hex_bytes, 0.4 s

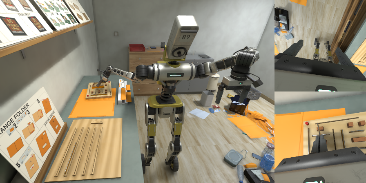R -382 663 1332, -61 77 -19, -29 1 96, 3. L 455 377 609, 0 100 0, -100 0 -9, 110. Base. Camera 1603, 1 48 88, 100 -2 0

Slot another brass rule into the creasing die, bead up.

700A368817507F38CAFFF800800800800800800000800800800
